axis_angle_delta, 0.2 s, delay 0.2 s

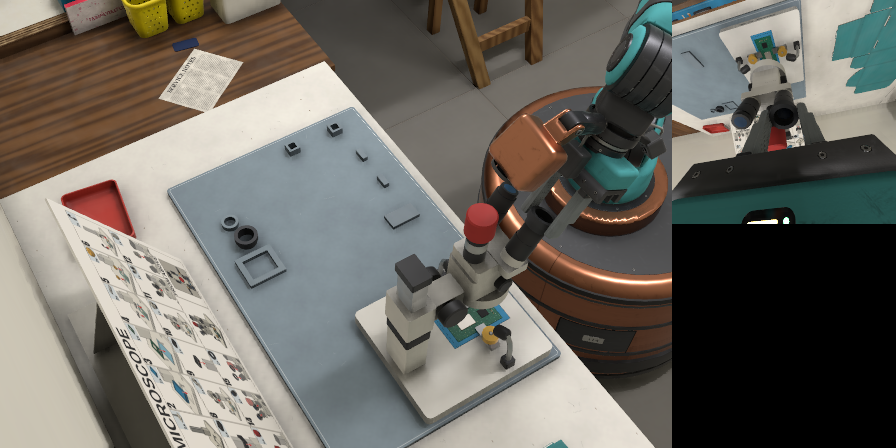R 599 299 282, 51 -1 -86, 2 100 0, 37. Camera 1164 743 1183, -30 -51 -80, -85 53 -2

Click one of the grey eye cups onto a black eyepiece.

position: 0.0 0.0 -0.2; rotation: 0.49 0.76 0.42 0.2; gripper: 2.7
